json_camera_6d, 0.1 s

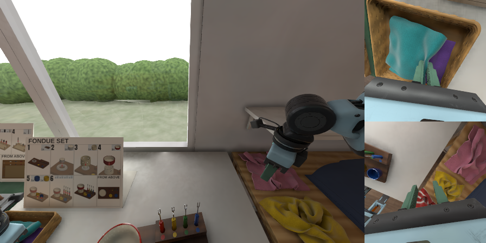R 267 155 378, 0 82 57, 70 -41 59, 39. L -541 398 377, -25 86 45, 97 21 13, 10. Base. Head 0 29. Camera 575, 0 -88 -48
{"right": {"position": [0.267, 0.155, 0.378], "rotation": [-0.718, -0.393, 0.574, 0.696, -0.409, 0.590], "gripper": 0.039}, "left": {"position": [-0.541, 0.398, 0.377], "rotation": [-0.017, -0.469, 0.883, 0.969, 0.211, 0.131], "gripper": 0.010}, "base": [0.000, 0.000, 0.000], "head": [0.001, 0.499]}

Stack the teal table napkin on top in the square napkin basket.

{"right": {"position": [0.267, 0.155, 0.378], "rotation": [-0.718, -0.393, 0.574, 0.696, -0.409, 0.590], "gripper": 0.039}, "left": {"position": [-0.540, 0.399, 0.377], "rotation": [-0.018, -0.469, 0.883, 0.968, 0.211, 0.132], "gripper": 0.025}, "base": [0.000, 0.000, 0.000], "head": [0.003, 0.500]}
